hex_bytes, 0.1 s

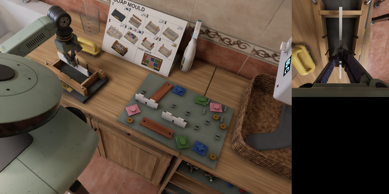R -301 793 738, 0 100 0, -57 0 -82, 5. Base. Camera 911, 6 82 57, 100 -7 0

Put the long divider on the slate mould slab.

800800821800800800FF2800800800
